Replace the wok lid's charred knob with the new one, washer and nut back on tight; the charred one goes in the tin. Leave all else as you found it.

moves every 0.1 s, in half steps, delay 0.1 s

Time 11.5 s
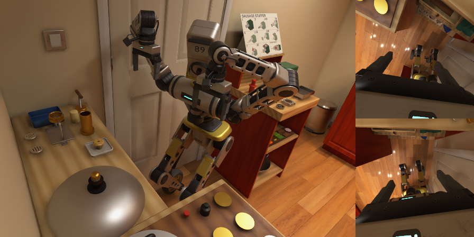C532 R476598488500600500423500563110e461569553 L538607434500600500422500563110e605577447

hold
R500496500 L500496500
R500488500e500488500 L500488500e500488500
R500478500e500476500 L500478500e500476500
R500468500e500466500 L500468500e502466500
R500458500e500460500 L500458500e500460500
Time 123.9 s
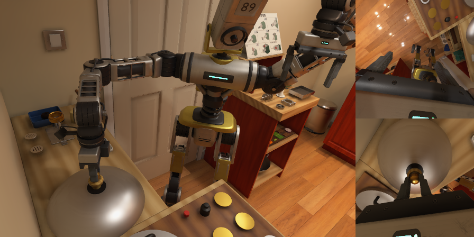C532 R452637378500600500499500600023e438585449 L596560406500600500401500516110e647529451

R500504500500606500500
R500504500500604500500
R500504500500604500500
R500504500500606500500
R500504500500606500500
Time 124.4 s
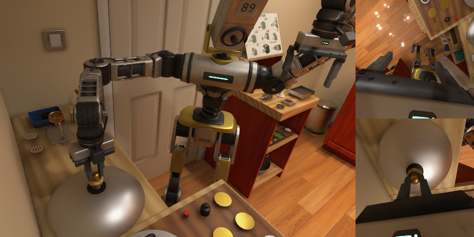C532 R452637378500600500583500555023e438584449 L596559406500600500401500516110e647529451

R500504500500606500500
R500506500500606500500
R500506500500606500500
R500506502500606500500e498498502
R500506502500606500500
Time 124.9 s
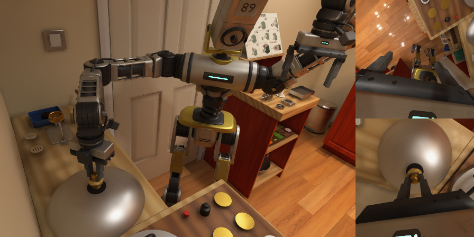C532 R452637378500600500592500460023e438585449 L596559406500600500401500516110e647529451

R500506500500606500500
R500506500500600500500
R500506500500566500500
hold
hold
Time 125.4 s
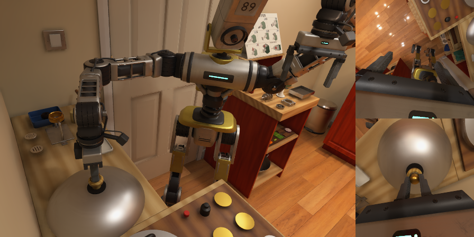C532 R452637378500600500528500404023e438584449 L596560406500600500401500516110e647529451

hold
R500506500500532500500
R500506500500562500500
R500508500500572500500e500494502
R500508500500574500500e498498504
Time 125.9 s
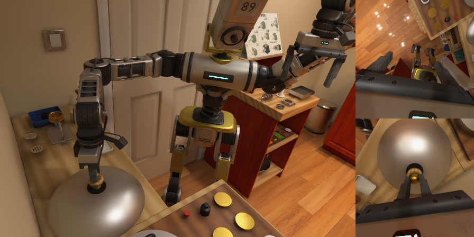C532 R452637378500600500504500400023e438584449 L596559406500600500401500516110e647529451

R500508500500574500500e498500504
R500508500500576500500
R500508500500576500500
R500508500500568498500
R500506500500542498500
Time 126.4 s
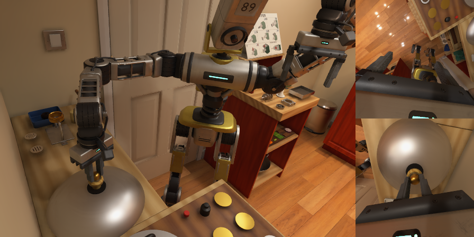C532 R452638378499600500440500420024e438583449 L596559406500600500401500516110e647529451

R498506502500518500500
hold
hold
R500500500500500500500
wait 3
R500500500500500500540
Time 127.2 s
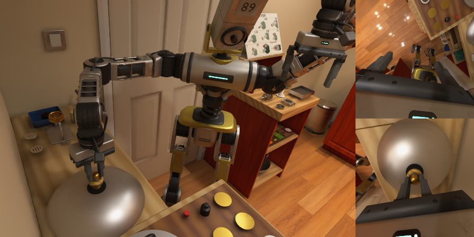C532 R452638378500600499426500433023e437584449 L596560406500600500401500516110e647529451

R500500500500500500540
R500500500500500500535
hold
hold
R500484500
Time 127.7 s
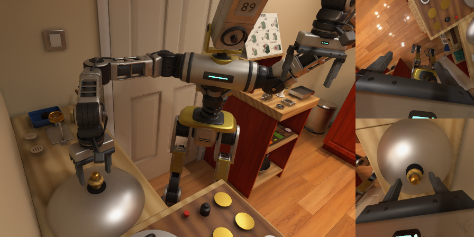C532 R452638378500600500426500433070e437584449 L596559406500600500401500516110e647529451

R500464502502498500500
R501436506502496500500
R503414512500496500500
R508410519500496500500
R511422527500496500500
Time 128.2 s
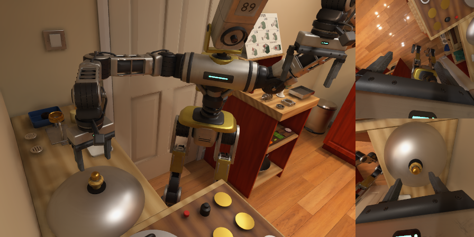C532 R453622380500600500428500431070e437579450 L596560406500600500401500516110e647529451

R509444527500496500500
R506464521
R503482512502498500500
R502494504
hold
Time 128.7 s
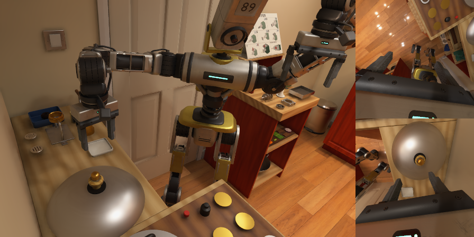C532 R455611385500600500430500429070e436574453 L596559406500600500401500516110e647529451

hold
hold
hold
hold
hold
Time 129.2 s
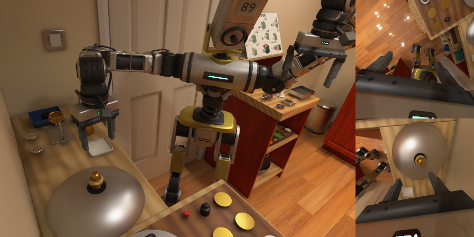C532 R455611385500600500430500429070e436574453 L596560406500600500401500516110e647529451

hold
hold
hold
hold
hold
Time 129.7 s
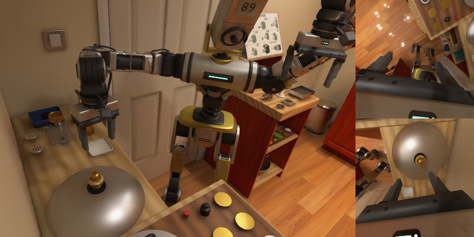C532 R455611385500600500430500429070e436574453 L596559406500600500401500516110e647529451

done
